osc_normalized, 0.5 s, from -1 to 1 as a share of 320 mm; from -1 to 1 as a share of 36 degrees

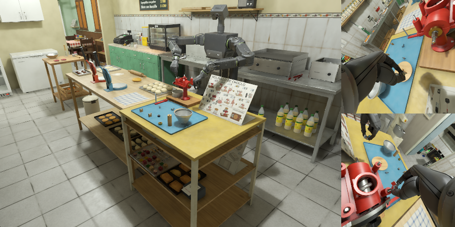R 571 -19 253, -1 2 -100, 79 62 1, 2, tips 14 29 104, 13 50 105, 6 37 53, -9 36 47, -18 36 43. L 570 243 191, -1 0 -100, -78 63 1, 3, tips 14 -29 105, 15 -49 105, 5 -38 52, -9 -36 47, -18 -35 43. Base. Camera 1752 1483 765, -54 -73 -42, -80 60 -3

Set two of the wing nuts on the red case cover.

[-0.005, 0.002, -0.035, 0.037, -0.023, 0.000, 1.00, 0.000, 0.000, 0.000, 0.000, 0.000, 0.000, 0.000, 0.000, 0.000, 0.000, 0.000, 0.000, 0.000, 0.000, 0.000, 0.000, 0.000, 0.000, 0.000, 0.000, 0.000, 1.00, 0.000, 0.000, 0.000, 0.000, 0.000, 0.000, 0.000, 0.000, 0.000, 0.000, 0.000, 0.000, 0.000, 0.000, 0.000, 0.000, 0.000, 0.000]
